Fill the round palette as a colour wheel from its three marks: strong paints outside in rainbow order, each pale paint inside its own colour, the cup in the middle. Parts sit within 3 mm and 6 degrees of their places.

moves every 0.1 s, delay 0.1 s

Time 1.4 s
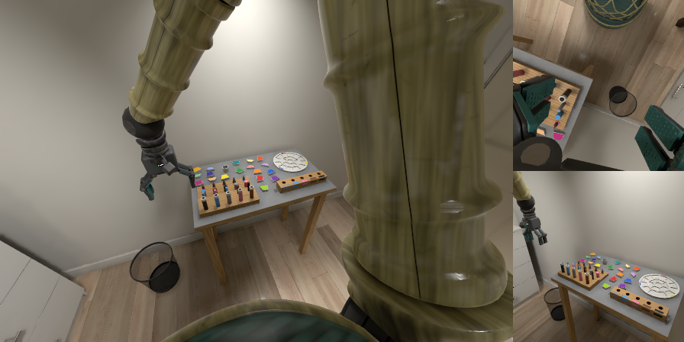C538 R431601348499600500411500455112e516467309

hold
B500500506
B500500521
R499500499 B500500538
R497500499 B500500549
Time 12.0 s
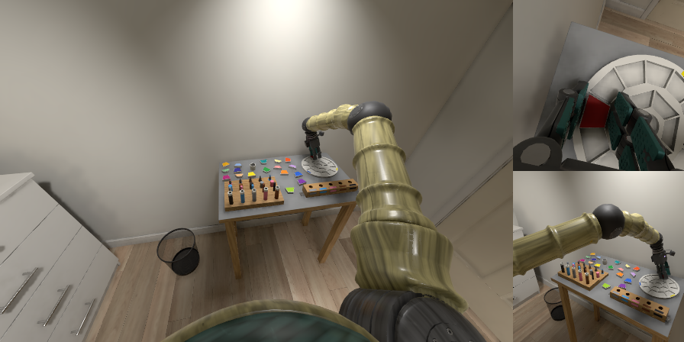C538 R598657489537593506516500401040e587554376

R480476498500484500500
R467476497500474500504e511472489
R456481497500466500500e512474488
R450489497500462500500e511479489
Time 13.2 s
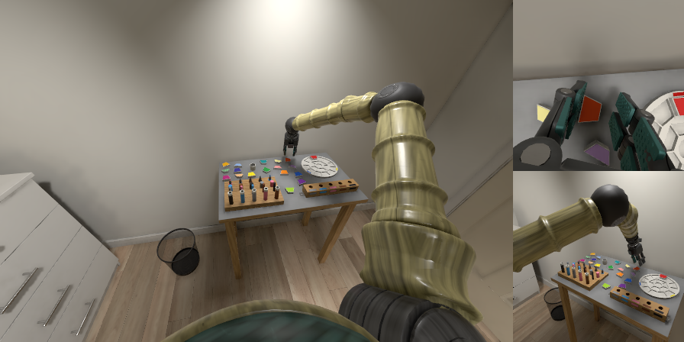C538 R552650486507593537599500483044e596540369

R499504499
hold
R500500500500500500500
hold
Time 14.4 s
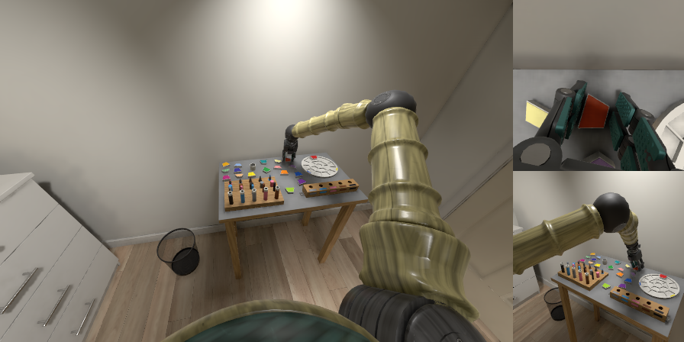C538 R552659485504593537599500488044e596545371

hold
R500499499
R500495499
R500488499
R507480500500507500500e505492495
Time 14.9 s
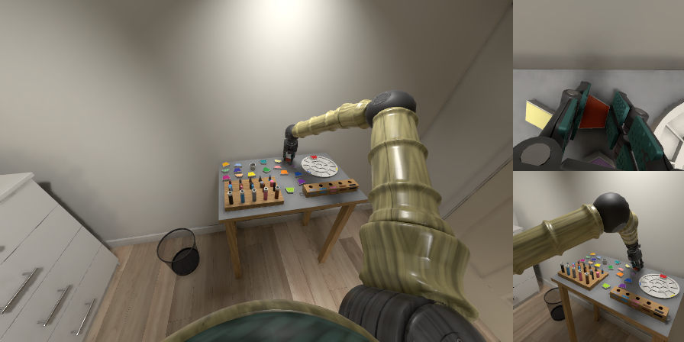C538 R552659485504593537599500488034e596545371

R521476500501520501500
R535478501501531501500
R544483501501539501500
R548488501501543501500e493493500
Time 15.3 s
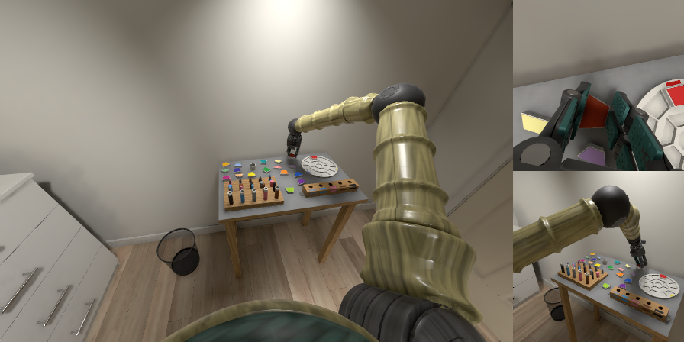C538 R561650486512593536593502463034e597540369

R548491501501545501500e492500503
R548494501502545501500e489504506
R548496500503545500500e488507507
R547499500502545499500e487514508
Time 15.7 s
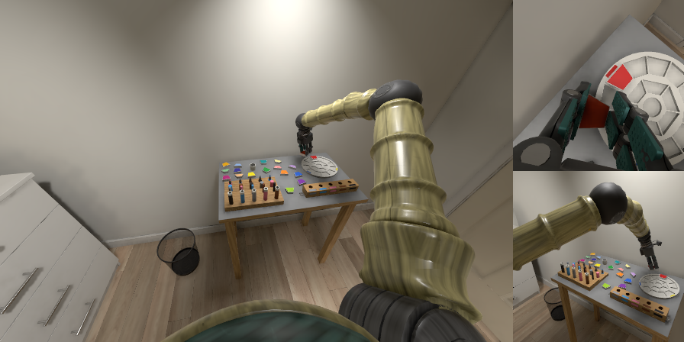C538 R582647486529593523550506414034e594539369

R545501500502544499500e487522512
R539505500502539499500
R533508500502533499500
R523510500502524499500
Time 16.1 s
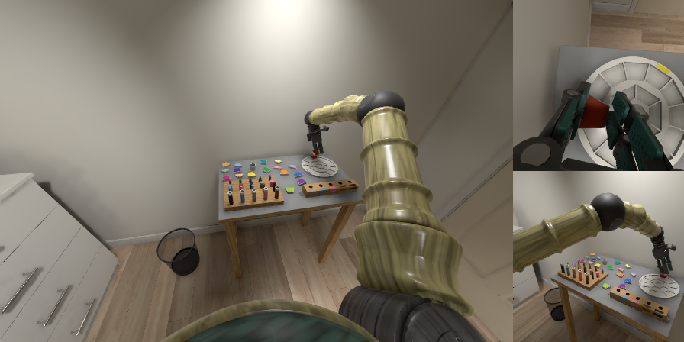C538 R601648486538593504489509401034e589547374

R513510499501514499500
R505507499501506499500
R501502500
R500499499
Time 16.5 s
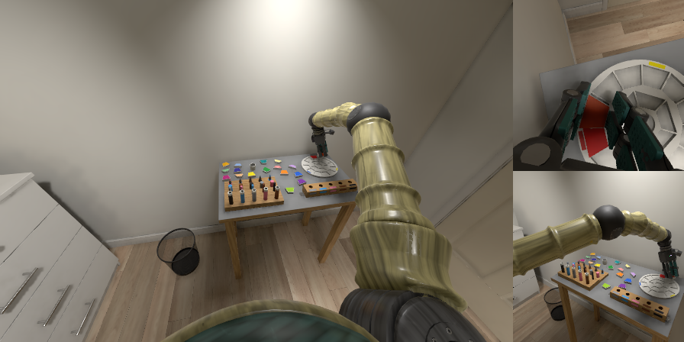C539 R609652486539592496465510407034e586555376

hold
hold
hold
hold
hold
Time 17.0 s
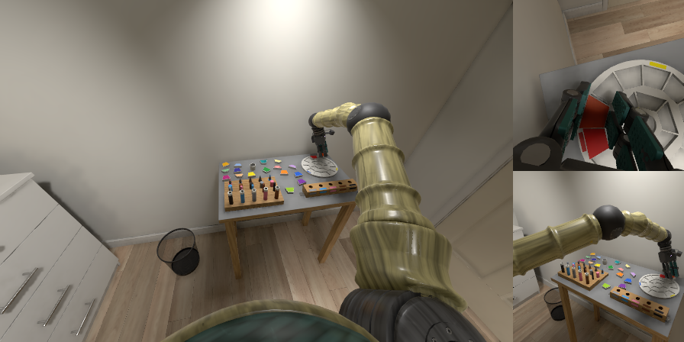C538 R609652486539592496465511407034e587555376

hold
R500504499
R500510499
R500510499
R499507499
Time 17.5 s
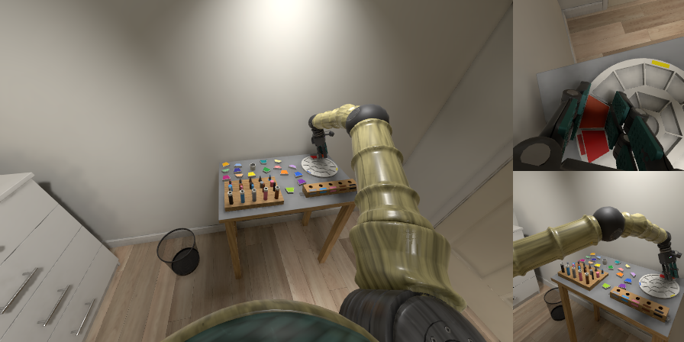C538 R609655486539592496465511407034e586556377

R499502497
R498500496499500501500
R499500498495500502500
R500503502492500503500
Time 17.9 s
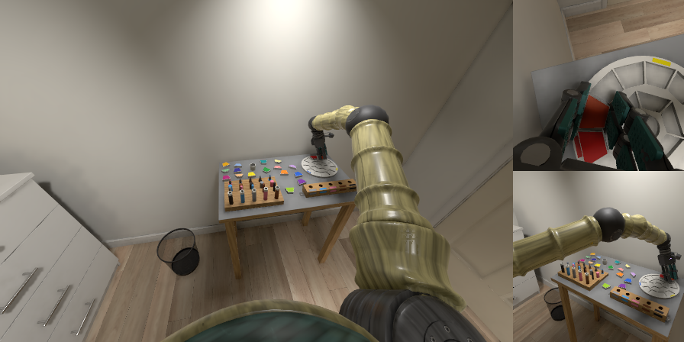C538 R609657486538592495465509407034e587557377

R499504502493500502500
R499502501496500501500
hold
hold
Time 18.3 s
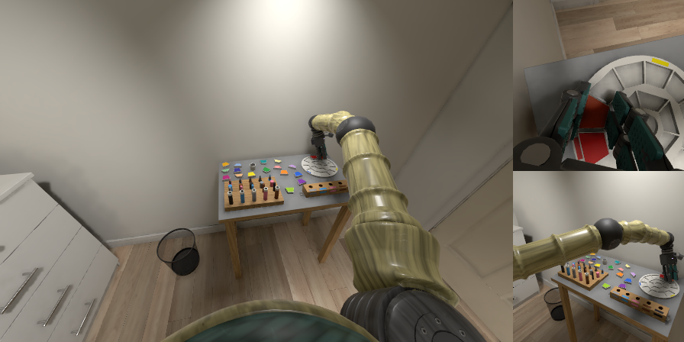C538 R609658486535593487465500406034e582567380

hold
hold
R499500499500500500510
R499500499500500500506
hold
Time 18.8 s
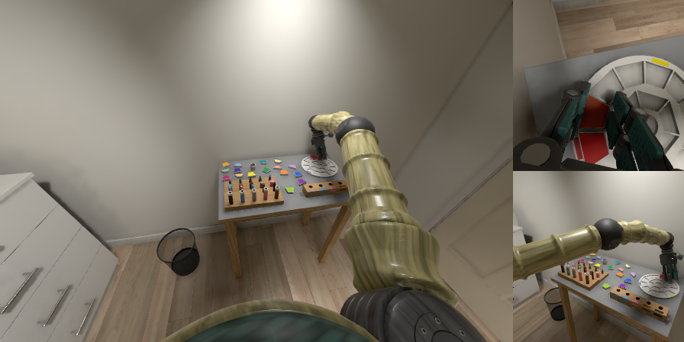C538 R609658486535593487465500406035e582567380

hold
R500495500
R500488500
R495482495500506500500
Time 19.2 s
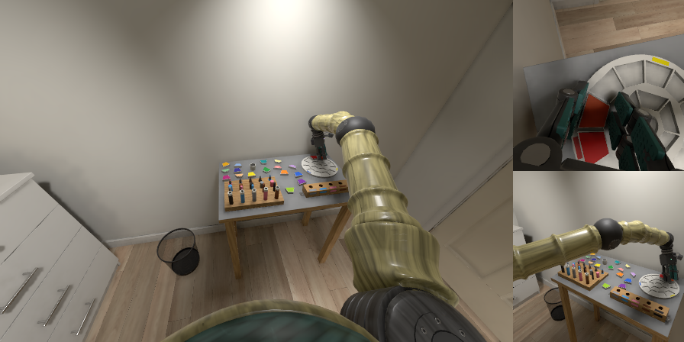C538 R609658486535593487465500406040e582567380

R486480487500516500500
R478481476500526500504
R473485464500534500500e514470491
R473489455500537500500
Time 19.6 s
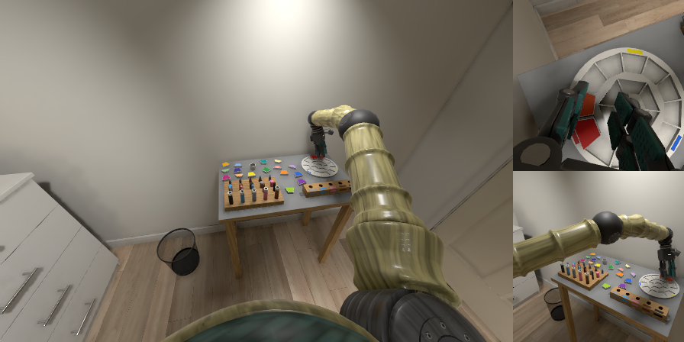C538 R604651481531593480445500416040e583559378

R474492450499537500500
R474494449499537500500
R473495449499538500500
R471495452499539501500e530474478
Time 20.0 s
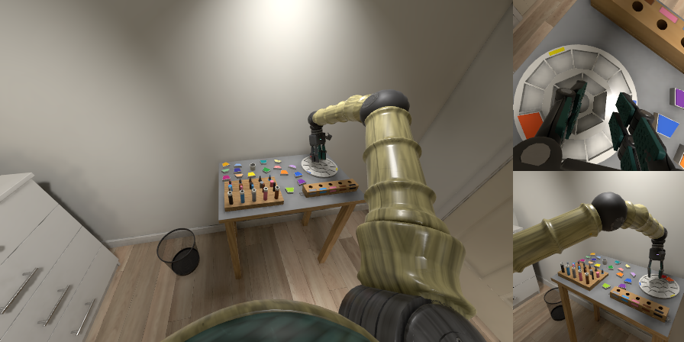C538 R593647461517593467410501457044e593543371

R469496458499540501500e527479479
R466497469499541501500e519483483
R462498481499542501500e511486488
R459498494499542501500e503489493
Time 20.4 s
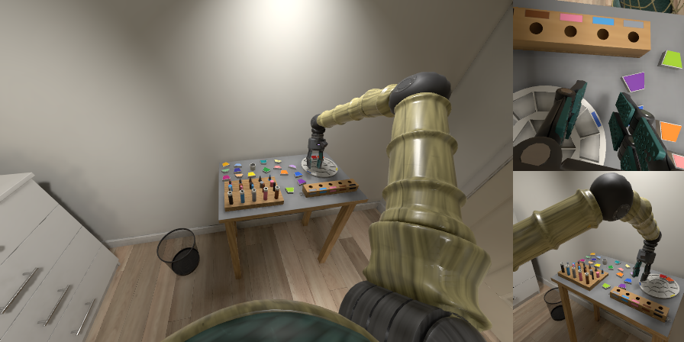C538 R579646444495593464401501514044e604532362

R458499505500542500500e496492499
R458501514500542500500
R457502519500542501500
R459504519500542501500
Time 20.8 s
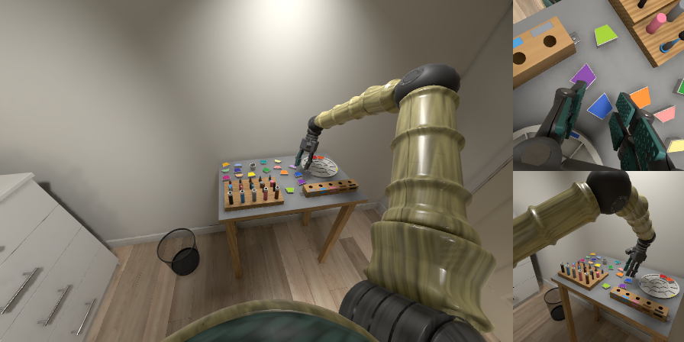C538 R562646445475593473428501569044e602528361

R460505516500541500500
R465506510501536500500e483487501
R473507503501529500500e488488498
R482508498501522500500
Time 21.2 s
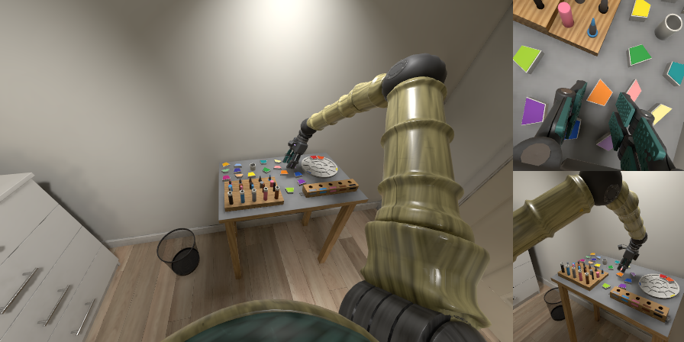C538 R546648451464593491478501598044e594524363

R490509498501513500500
R494506499501506500500
R498503499
hold
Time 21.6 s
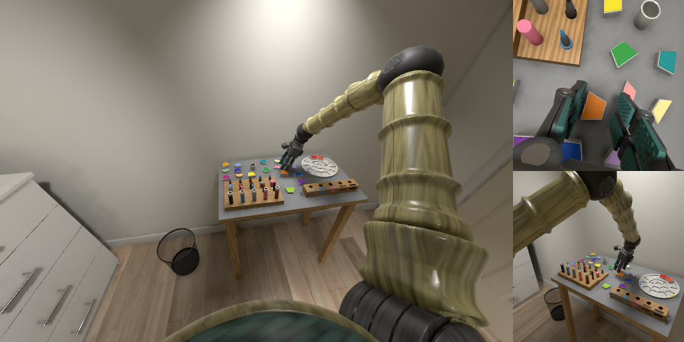C538 R540652450463593500500500600044e590521363

hold
hold
R497509500
R497518500
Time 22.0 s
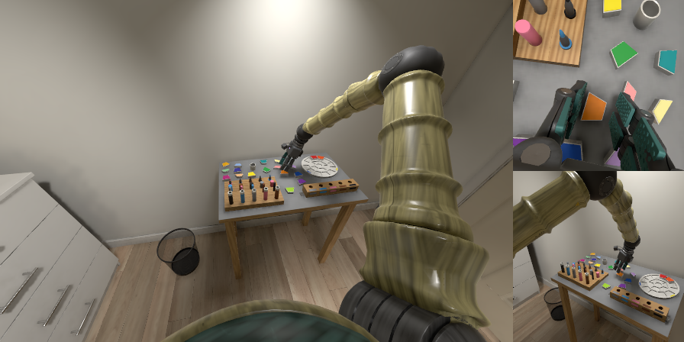C538 R540652450463593500500500600044e590521363

R498519500
R499512500
R499506499
R499502499500500500482
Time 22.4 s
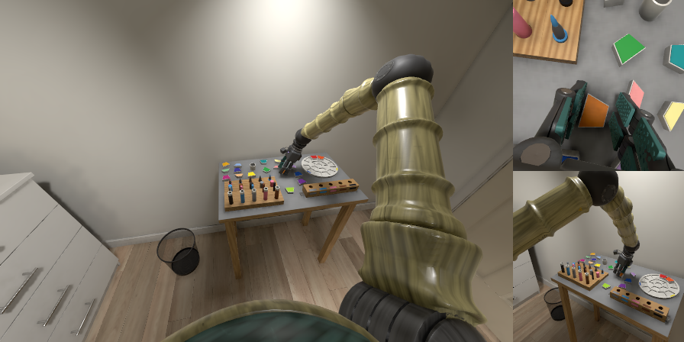C538 R539659450463593500500500600044e589525365

hold
hold
hold
R500498499
R500492499
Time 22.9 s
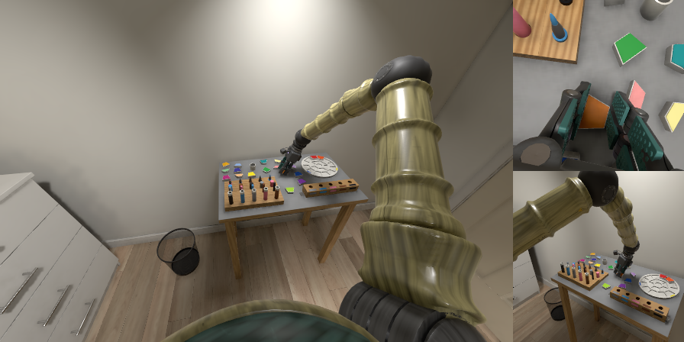C538 R539660450463593500500500600034e589525366

R502485501500498500500
R512480504499488500500
R525479509499477500500
R537483513498468500500e517524505
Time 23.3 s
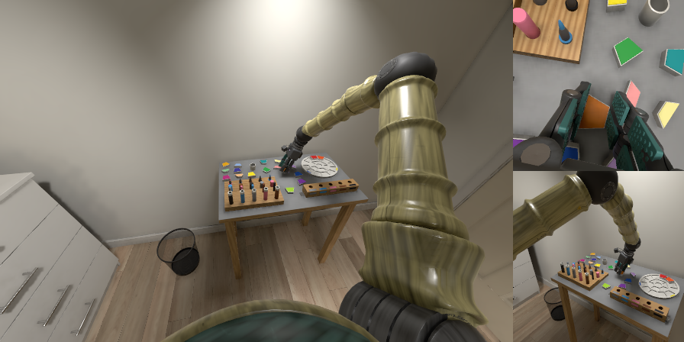C538 R542654451463593497493500600034e591524365

R545488516498462500500
R547491517498459500500
R547492516498459499500
R547494516499458498500
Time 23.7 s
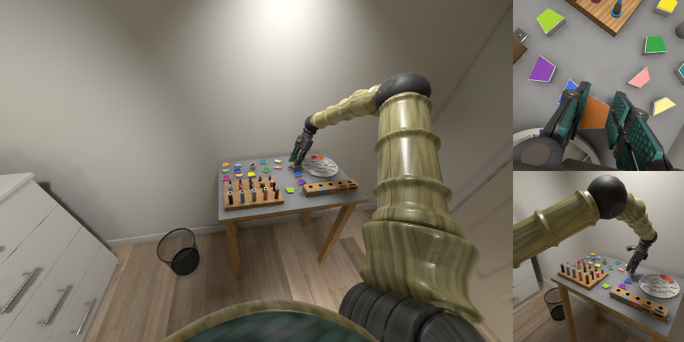C539 R560648458470592476443502582034e595536368

R547496516500458498500
R548497517500458497500
R548499518500458497500
R548500518500459497500
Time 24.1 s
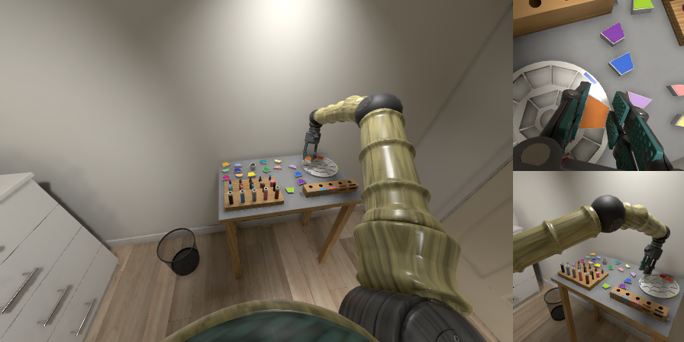C538 R582646465492593463406505534034e588549375

R548501518500459497500
R548503518501459497500
R546505517501461497500
R539507515501467498500
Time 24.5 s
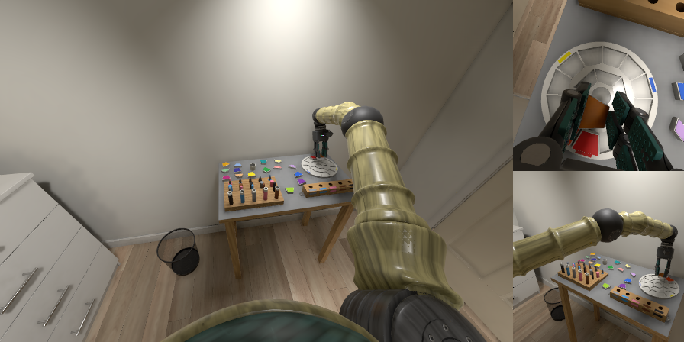C538 R603647473517592466404508474034e584559378

R530509512501474498500
R519510508501483498500
R509509504501490499500
R503505502
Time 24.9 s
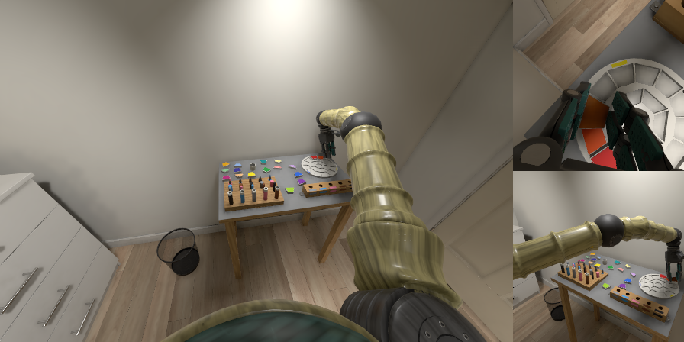C538 R616651479530592475421510440034e585563378

R500501500501499500500
hold
hold
R499504499e504503498
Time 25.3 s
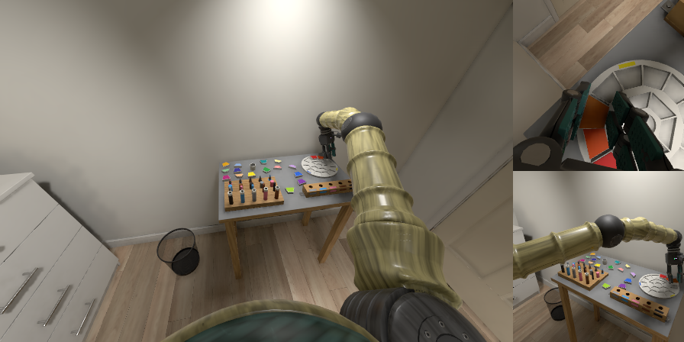C538 R617652479531592477423510437034e585563378

R499509499
R500510499
R499506499
R498502498
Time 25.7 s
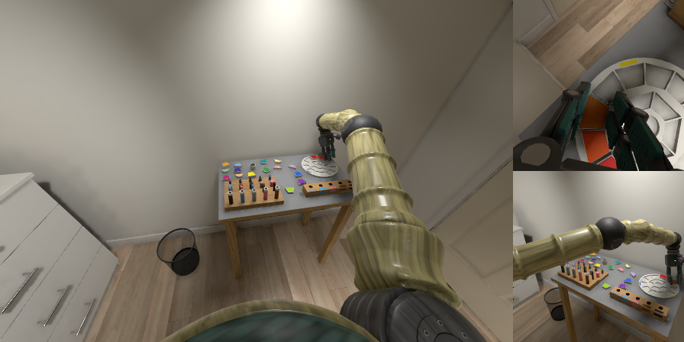C538 R617656479531592477423510437034e586565378

R497499497
R498500498497500504500
R499502500494500507500
R500504501495500506500
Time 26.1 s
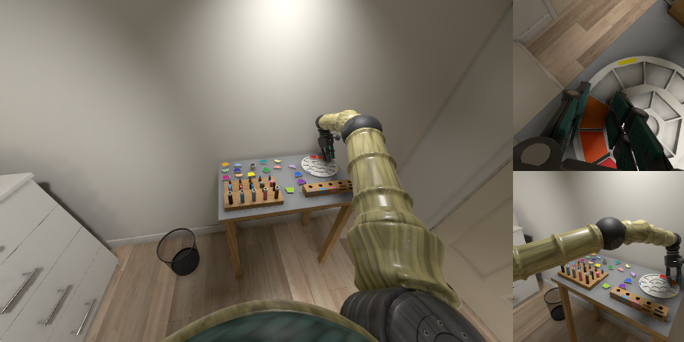C538 R616656479529592476423508437034e585567379

R500505501
R499504500499500501500
hold
hold
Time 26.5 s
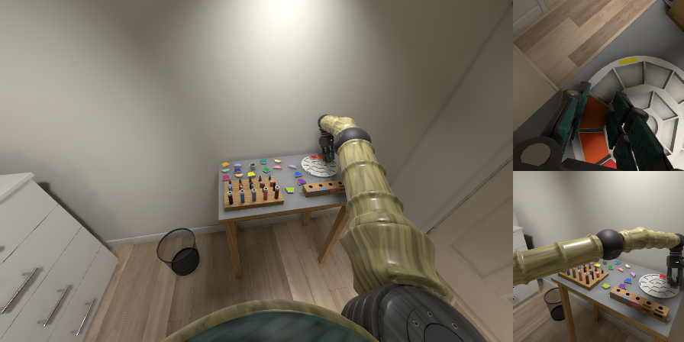C538 R617658479524593471422500437034e583577380

R499500499500500500510
R499500499500500500506
hold
hold
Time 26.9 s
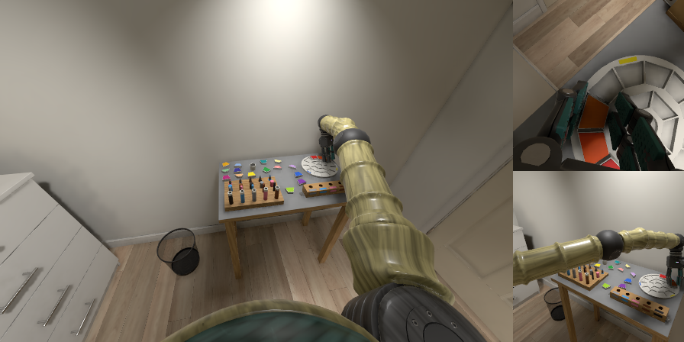C538 R617658479524593471422500437042e583577380

R499497499
R499491500
R496484500500499500500
R480481498500495500500
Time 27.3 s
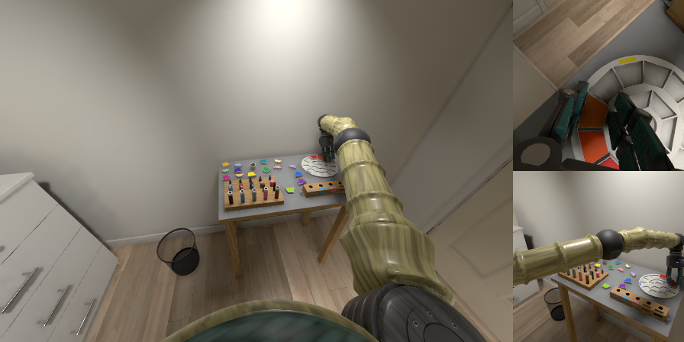C538 R617657479524593471423500437040e583577380

R461481496500490500504e505452493
R445483495501486499500
R436487495501484499500
R431490495500483500500
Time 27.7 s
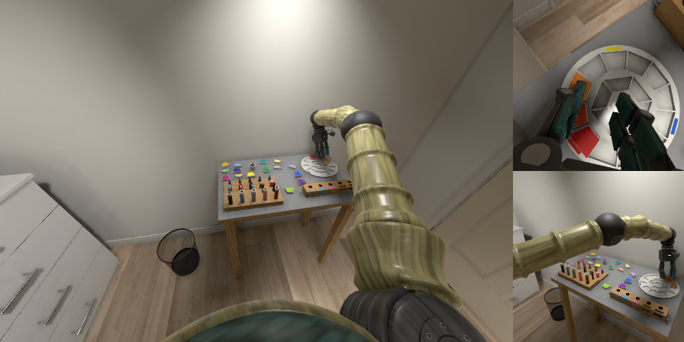C539 R601651478528593475432501427044e582559377

R431492495500483500500
R432494495500483500500
R433496496500483500500e475486500
R434498497500483501500e476489501
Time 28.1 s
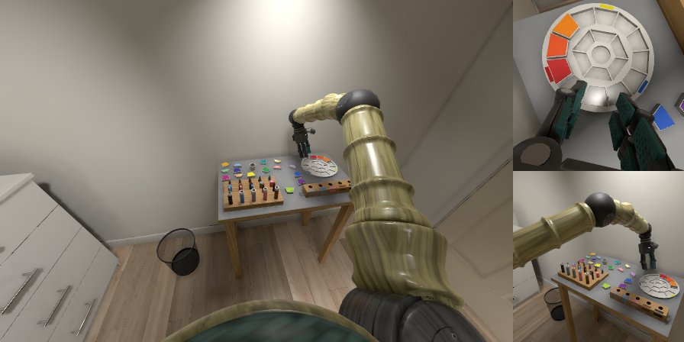C539 R572647476534592484453502411044e573545377

R436499498500483501500e474490501
R435499497501483500500e470490501
R432498496501482500500e467490500
R430497496501482500500e467493500
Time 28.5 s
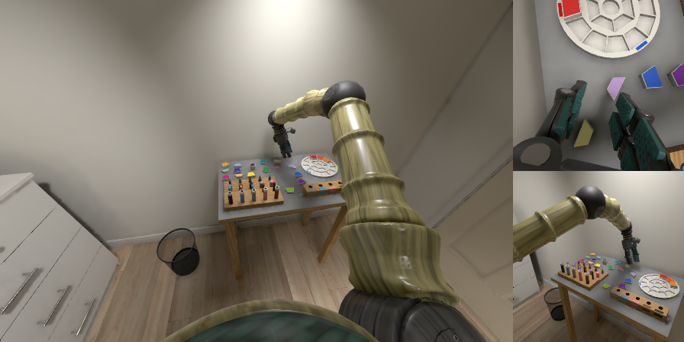C539 R544646475537593494478502402044e561540377

R432498496500483500500
R434501496500483501500
R433501497501483501500
R432500497501483500500e466503498
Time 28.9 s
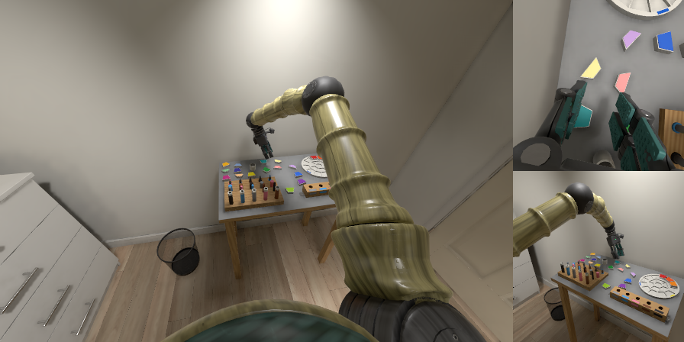C538 R514646473538593505505503400044e546538378

R431500497501483501500
R433502497500483501500
R434504497501482500500
R434504497501483501500
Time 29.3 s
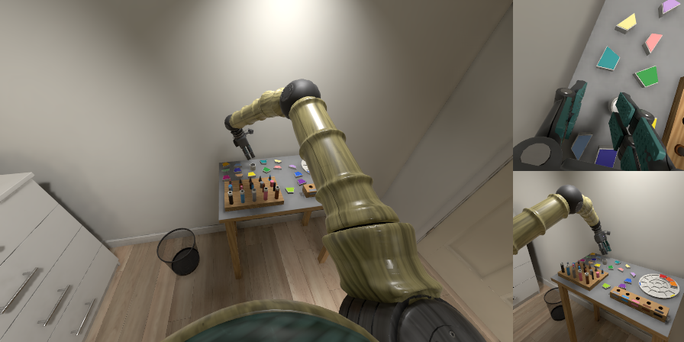C538 R485646472535593515530504405044e529540377

R437505496501484501500e466514497
R447507497501486501500e471515498
R459509498501489501500e478515499
R474508499500493501500e485512499
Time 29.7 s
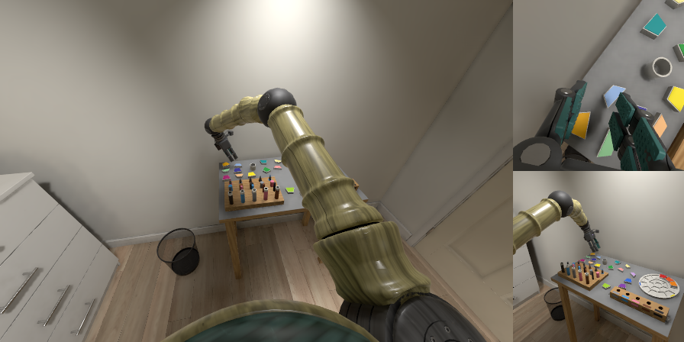C538 R458649471530593523552505415044e514546375

R486507499500496500500e491508499
R495504500
R499501500
hold
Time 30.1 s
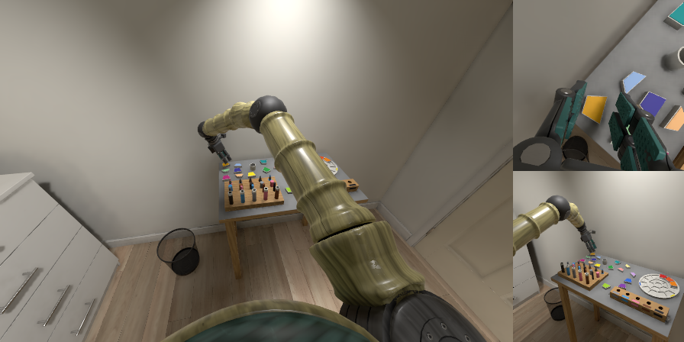C538 R450652470528592525558505419044e509550375

hold
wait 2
R501500500
hold
hold
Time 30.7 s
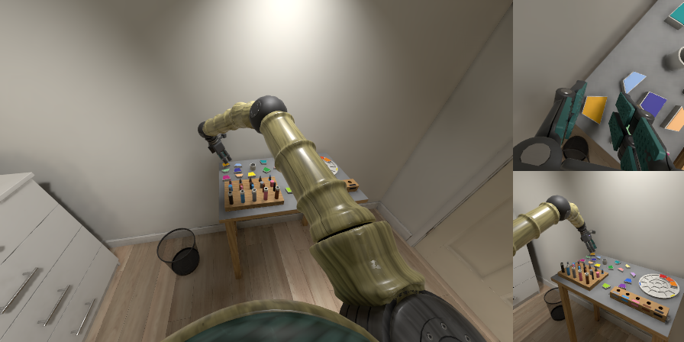C538 R451652470528593526558505419044e509550375

hold
R501509502
R502517504500501500500
R502519503
R501513501
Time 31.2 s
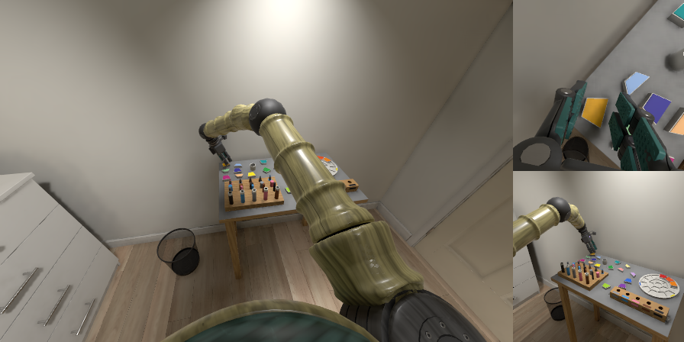C538 R451655471528593525557505418044e508553376

R500506499
R499502499501500500482
hold
hold
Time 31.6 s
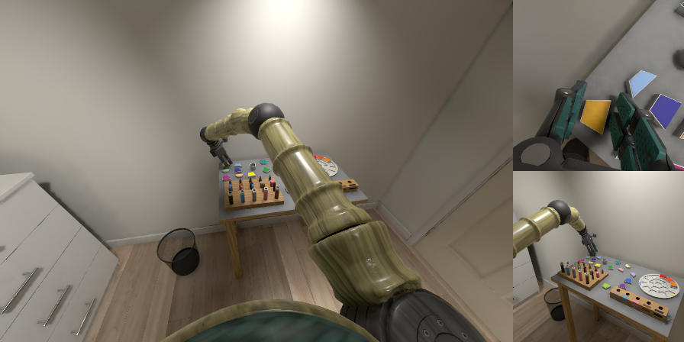C538 R451659472528592525557505418041e508555376

hold
R500499499
R500493500
R504484500
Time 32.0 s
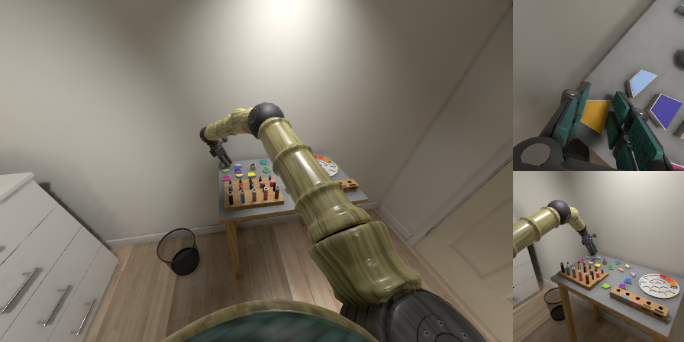C538 R451659471528592526557505418034e508555376

R519477500499497500500
R537474500499493500500
R555478500499490500500e555464503
R565484500498488500500e563468502
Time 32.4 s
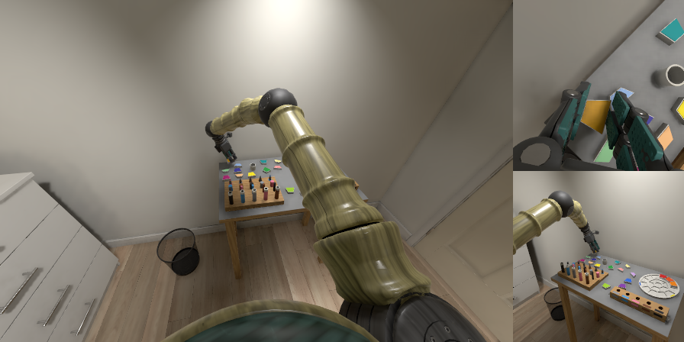C538 R462650472526592528563505422034e516545376

R569489501498487499500e564473500
R569491501499488499500e562477497
R568494500499488499500e562483495
R569495499498487499500e562488493
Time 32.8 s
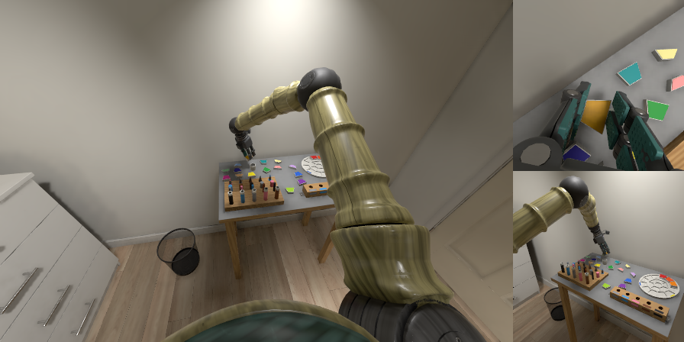C538 R492645472522593531577504436034e543532376

R569496500498487499500e562491491
R569497500499487499500e561494489
R568498499499487499500e560498487
R568498499499487498500e560502485
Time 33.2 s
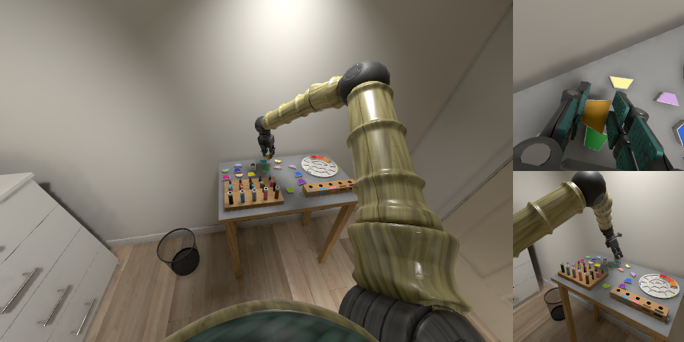C538 R522644472516593533588501453034e570528372

R568499500499487498500e560506483
R569500500500488499500e558508481
R568501499500488499500e557511479
R567500499500487499500e555514478
